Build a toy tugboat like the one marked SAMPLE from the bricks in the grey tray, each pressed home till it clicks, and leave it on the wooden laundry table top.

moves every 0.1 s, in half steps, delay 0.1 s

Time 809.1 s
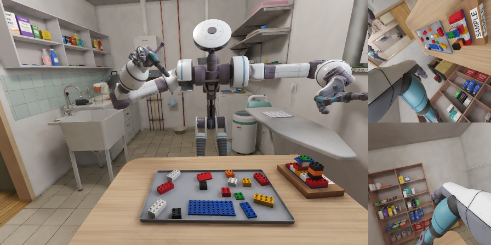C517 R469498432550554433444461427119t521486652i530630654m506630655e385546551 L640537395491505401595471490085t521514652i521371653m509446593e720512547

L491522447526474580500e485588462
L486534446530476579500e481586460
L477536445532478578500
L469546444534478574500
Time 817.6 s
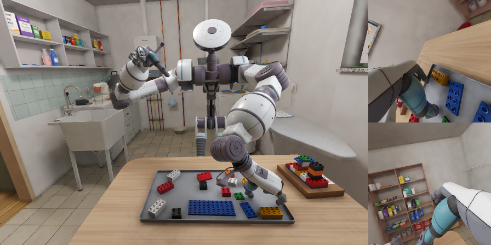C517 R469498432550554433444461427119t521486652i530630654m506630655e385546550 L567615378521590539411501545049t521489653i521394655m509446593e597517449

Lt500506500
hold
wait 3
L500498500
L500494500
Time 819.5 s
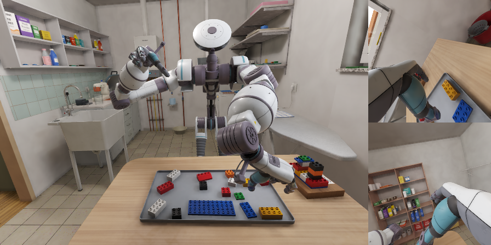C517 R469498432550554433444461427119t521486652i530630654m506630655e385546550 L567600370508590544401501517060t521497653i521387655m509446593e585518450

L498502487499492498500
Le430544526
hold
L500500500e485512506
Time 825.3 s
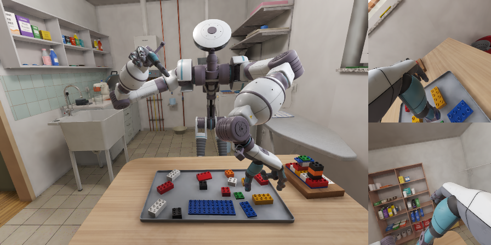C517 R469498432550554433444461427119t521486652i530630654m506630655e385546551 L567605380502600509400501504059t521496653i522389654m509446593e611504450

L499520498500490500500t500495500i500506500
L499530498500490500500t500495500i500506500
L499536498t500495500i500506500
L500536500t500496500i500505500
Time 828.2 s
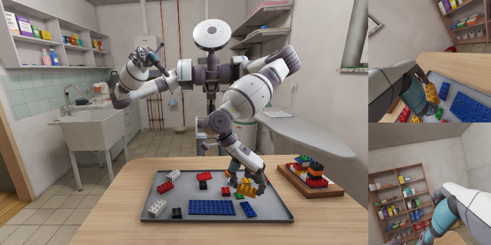C517 R469498432550554433444461427119t521486652i530630654m506630655e385545551 L550603378507600507418502557037t522483653i522406654m509445579e608499450

L465500496498536501500e501488502
L465498496500536503500e504488502
L465500496501536502500
L465502496500538500500
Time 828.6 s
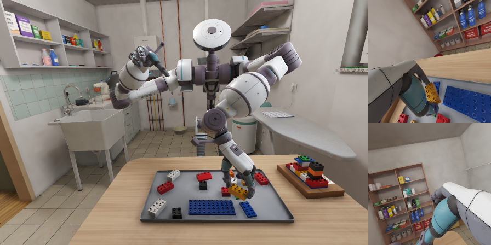C517 R469497432550554433444461427119t521486652i530630654m506630655e385546551 L543603377508600505436502577037t523483653i522406654m509445579e607497450

L465504496498538501500
L465504496500536503500
L466502497501536502500e503494500
L466502497500538500500e504490502
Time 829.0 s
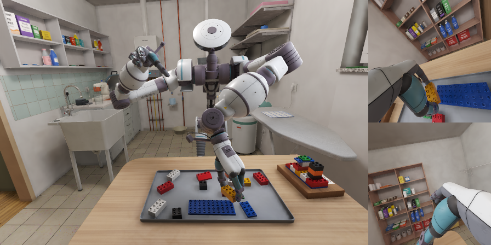C517 R469498432550554433444461427119t521486652i530630654m506630655e385545551 L535604376509600503459501591037t523483653i522406654m509445579e608496450

L465502496498538501500e506496501
L465502496500536503500e507502500
L468504496500534503500e504502499
L469504495498532501500
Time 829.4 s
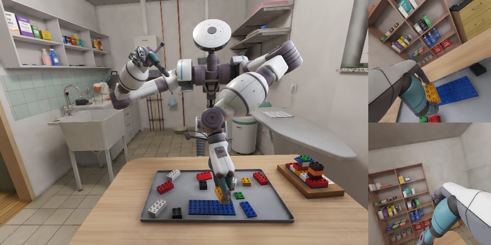C517 R469497432550554433444461427119t521486652i530630654m506630655e385546551 L529604375510600500482502598037t523483653i522406654m509445579e608496451

L470504497500528500500
L473504497501524502500
L473510497501518502500e503522498
L475512496500510503500e504540495
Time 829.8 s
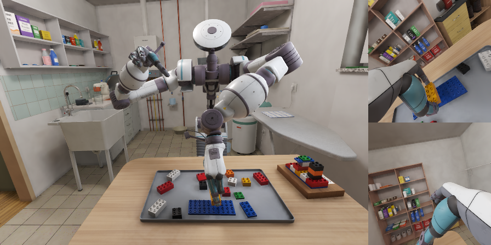C517 R469498432550554433444461427119t521486652i530630654m506630655e385546551 L522605374509600498505501600037t523483653i522406654m509445579e608497450

L483516497498504501500e502536496
L493514497
hold
L498502501
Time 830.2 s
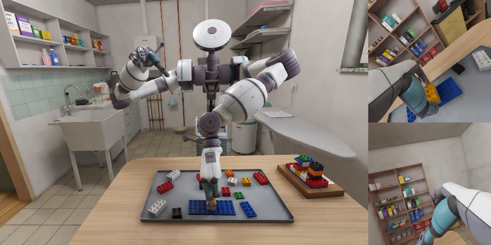C517 R469498431550554433444461427119t521486652i530630654m506630655e385546550 L519609373509600497508502600037t523483653i522406654m509445579e608503450

hold
L500502500
hold
hold
hold
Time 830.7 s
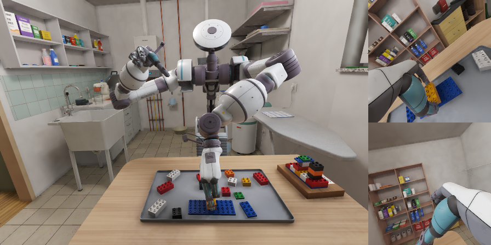C517 R469498432550554433444461427119t521486652i530630654m506630655e385546550 L519609373509600497508502600037t523483653i522406654m509445579e608503450

hold
L502504499
L502510499501500502500
L502514499
L502514499
L502512499
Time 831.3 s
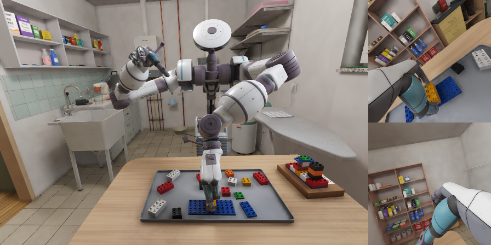C517 R469498432550554433444461427119t521486652i530630654m506630655e385546550 L519610373508600498508502600037t523483653i522406654m509445579e608504450

L500510500
hold
L500504500
hold
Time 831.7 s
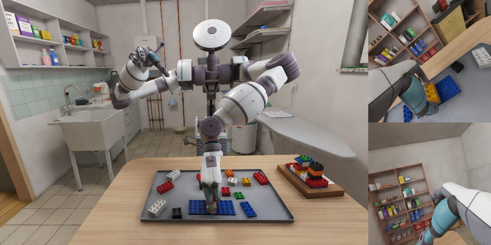C517 R469497432550554433444461427119t521486652i530630654m506630655e385546550 L519612373508600498508502600037t523483653i522405654m509445579e608506449

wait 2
L500498500
L500494500
L500494500
L500498500
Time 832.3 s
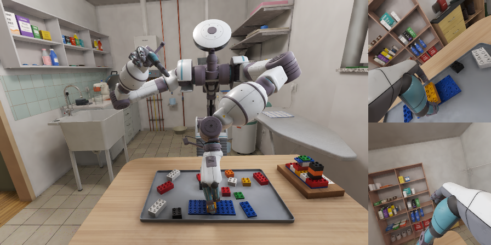C517 R469498432550554433444461427119t521486652i530630654m506630655e385546550 L519612373508600498508501600037t523483653i522406654m509445579e608506449

L500504503
L500508503
L500510500
L499510498
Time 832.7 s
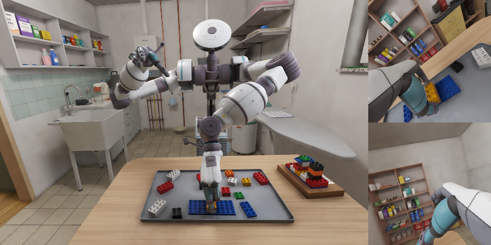C517 R469498432550554433444461427119t521486652i530630654m506630655e385546550 L519612374508600498508502600037t523483653i522405654m509445579e608506449

L500512500e492502499
L500516500
L500518500
L500518500
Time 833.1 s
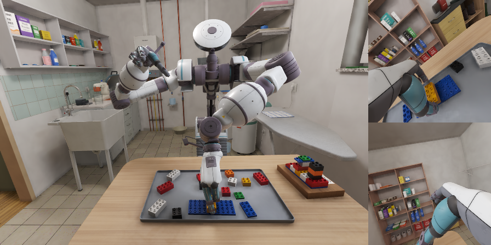C517 R469497432550554433444461427119t521486652i530630654m506630655e385546551 L519613373508600498508502600037t522483653i522406654m509445579e608506449

L502520499
hold
Lt502466493
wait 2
L500522500
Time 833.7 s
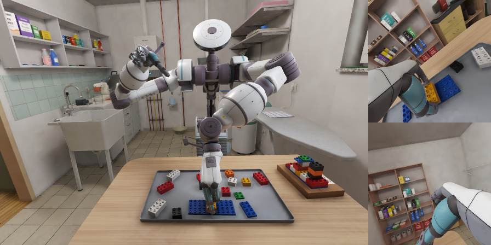C517 R469497432550554433444461427119t521486652i530630654m506630655e385546551 L519613373508600498508502600037t522483653i522406654m509445579e608506449

L500526500
L502530499502500499500
L502534499
L502532499
L503534500
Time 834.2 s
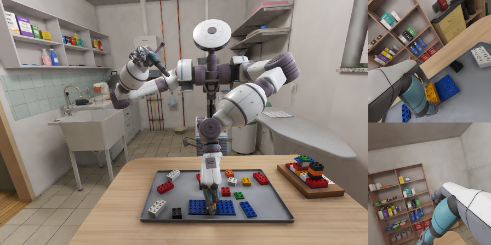C517 R469497432550554433444461427119t521486652i530630654m506630655e385546551 L519614373508600498507501600037t521483653i522406654m509445579e607507449

hold
hold
R497504492 L502528499
R493502493 L503518500
R486502495500502500500 L501502502
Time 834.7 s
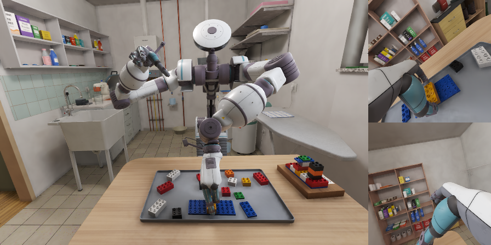C517 R469497432550554433444461427119t521486652i530630654m506630655e385546551 L519614373508600498507501600037t521483653i522406654m509445579e607507449

R482500499500504500500 L500482503500502500500e503482500
R478500504500504500500 L491464509500508500500e504468502
R474498509500506500500 L480450517498512501500
R469500512500506500500 L470460530500518500500
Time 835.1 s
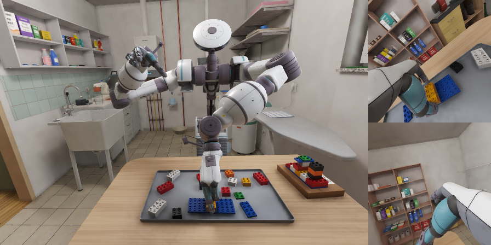C517 R465498432549554432443461428119t521486652i530630654m506630655e384544554 L518610374508600498509501600037t522483653i522406654m509445579e608504450

R464500511500508500500 L462470533500526500500
R459504508500508500500 L457480536502532499500
R455504510500510500500 L453490541502536499500e497482502
R452502512500510500500 L449492545500538500500
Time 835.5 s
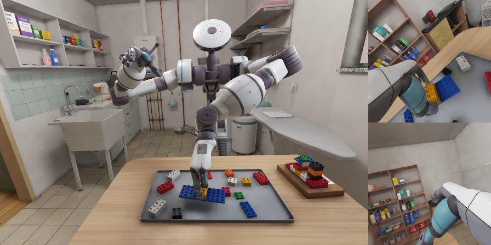C517 R458497434545554429439461431119t521486652i530630654m506630655e381541562 L511603380508600496527501596037t522483653i522406654m509445579e609499450

R450500516500510500500 L449492545500540500500
R449502518502510499500e490464557 L448498548501540502500
R449500518501510502500e496492545 L449500545501538502500
R447502519501512502500e502522533 L447504543501538502500
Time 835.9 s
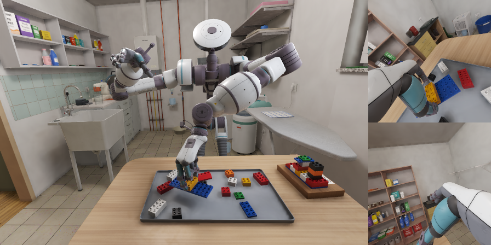C517 R447497437540554426434461436119t521486652i530630654m506630655e379533574 L500601390507600494553501585037t522483653i522406654m509445579e608497450

R444504521500512500500 L446504544503540500500e498528497
R443502524500512500500 L446504544503540500500
R444502526500512500500 L449506545501538502500
R446498527500514500500 L449500545501538502500
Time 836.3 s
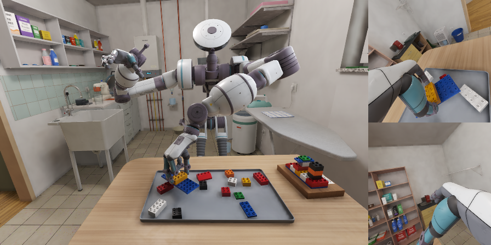C517 R435498442534554423429461441119t521486652i530630654m506630655e380541580 L489602399505600493575501567037t522483653i522406654m509445579e606501450

R444502528500514500500 L450504546500538500500
R447500529500512500500 L447502543500540500500e470502500
R448502528501512502500 L446504544501540502500e467508499
R450500529501512502500 L447502543501538502500
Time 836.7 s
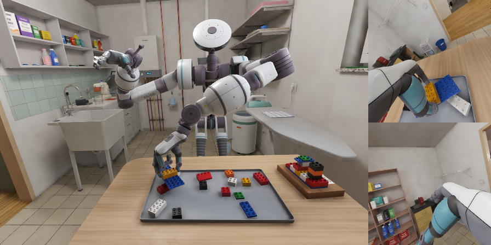C517 R425497447528554421425461447119t521486652i530630654m506630655e383553583 L479602407503600491589501546037t522483653i522406654m509445579e601502450

R452500530500512500500 L449502545503538500500
R454502529500512500500 L449504545502540499500
R457500529500512500500 L449504545500540500500
R460500527500510500500 L447504546500540500500
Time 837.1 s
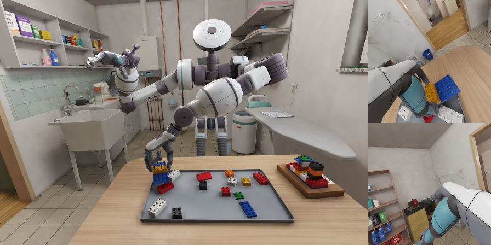C517 R413498454521554418420461454119t521486652i530630654m506630655e386560585 L466603418501600492599501516037t522483653i522406654m509445579e594508449

R463500527500508500500 L449506542501538502500e462552503
R464500526501508502500 L449506542501538502500
R468500524501508502500 L452508540500536500500
R474500522500508500500 L457508539500532500500
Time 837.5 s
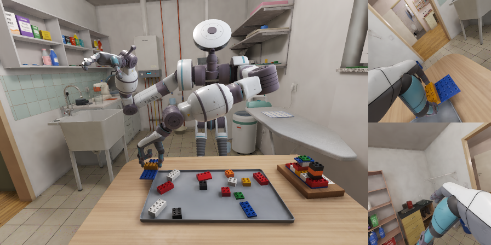C517 R406497459516554417418461459119t521486652i530630654m506630655e389565587 L457604426498600492600501491037t522483653i522406654m509445579e587518450

R477500519500506500500 L460510534500528500500
R482500516500506500500 L458514533500524500500
R484500512 L458518533500520500500e455552516
R489502508500504500500 L465524530500514500500e466562517
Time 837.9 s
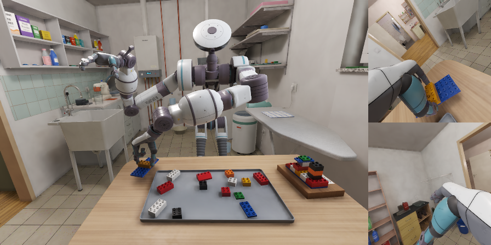C517 R400497464511554417416461463119t521486652i530630654m506630655e390568589 L446606434496600493594501467037t522483653i522406654m509445579e578527452

R494502505 L475530520500508500500e477560516
R500500503 L489532508e487542512
L495530504
L498520501
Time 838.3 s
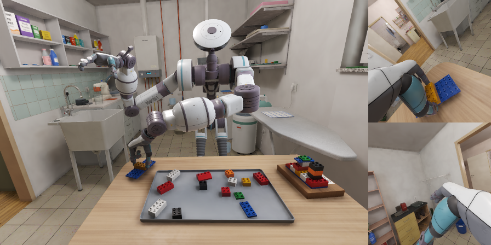C517 R398498465510554417415461465119t521486652i530630654m506630655e391569589 L441612439496600493592501460037t522483653i522406654m509445579e572539456

L500512500e501520504
hold
hold
L500502500
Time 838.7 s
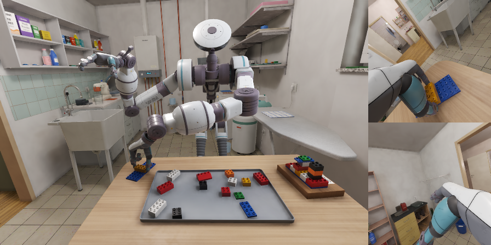C517 R398498466510554417415461465119t521486652i530630654m506630655e391569589 L441615439496600493592501461037t521483653i522406654m509445579e572542457

hold
Lt502474496i502525495
L502502499t501491499i501509499
Lt500501500i501500500
L502500499i501500500
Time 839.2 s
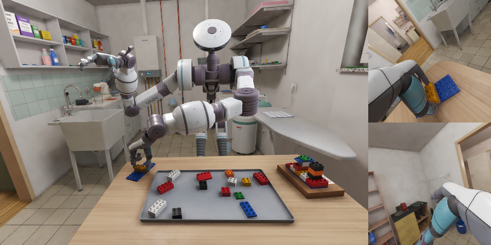C517 R398498466510554417415461465119t521486652i530630654m506630655e391569589 L441615439496600493592501461039t522483653i522405654m509445579e572542457

L500498500i500499500
L500492500t500501500
L500484500t500502500i500498500
L500472500t500505500i500493500m500501504
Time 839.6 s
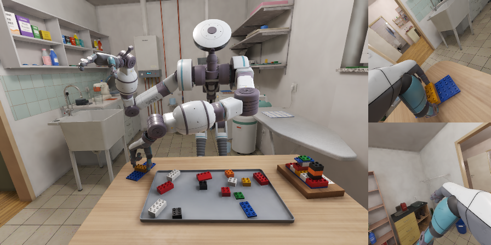C517 R398498465510554417415461465119t521486652i530630654m506630655e391569589 L441614439496600493592501461042t522486653i522403655m509445579e572542456

R500500500 L500462500t500507500i500490500m500502508
L503458500498494501500t500508500i500489500m500502509
L504462499497486502500t500508500i499491500m500500508
L508466494495478504500t500505500m500499506e529460486
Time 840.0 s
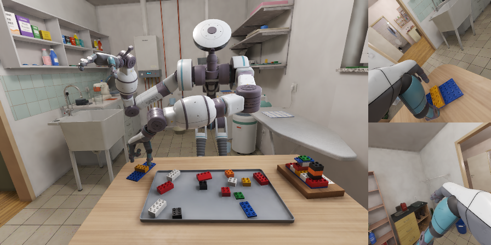C517 R398498465510554417415461465119t521486652i530630654m506630655e391569589 L441607439495600492592501462052t521492653i522393655m509447586e574538455

L512470493495474504500e534454485
L517470490494470505500e538448485
L522474486492466506500m500500501
L526474481491462504500
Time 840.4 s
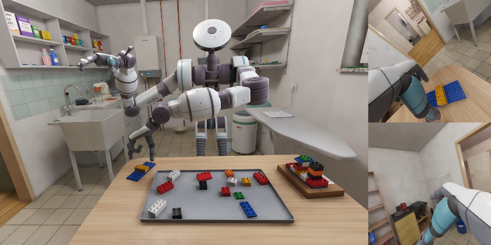C517 R398498465510554417415461465119t521486652i530630654m506630655e391569589 L444599437495599486598503483060t521497653i521388655m509446592e580529452

L529480479491462504500
L531486478491462504500
L532492476490462503500
L531494478491462501500
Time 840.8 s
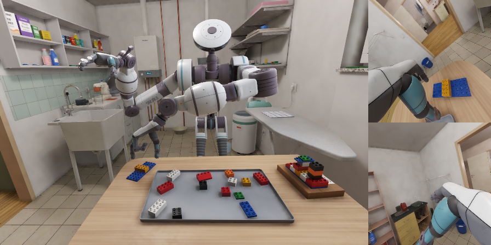C517 R398498465510554417415461465119t521486652i530630654m506630655e391569589 L450595432496598478599506510060t521497653i521388655m509446593e588520450

L532498476490464500500
L531500475490464500500
L530502476490462500500e504506499
L530502476489462498500
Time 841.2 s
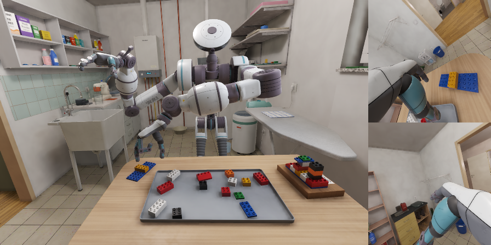C517 R398498465510554417415461465119t521486652i530630654m506630655e391569589 L457595426503596472593508535060t521497653i521388655m509446593e592521450

L530502473488462497500
L530504476489462495500
L530506476489462495500
L528506474489462495500e478502504
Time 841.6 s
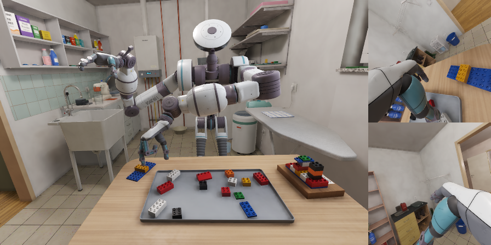C517 R398498465510554417415461465119t521486652i530630654m506630655e391569589 L463595422511594467582510556060t521497653i521388655m509446593e591523450

L528506474491464494500e475498503
L526506478493468493500e475500503
L523510481494472495500e477506502
L523510481494478495500
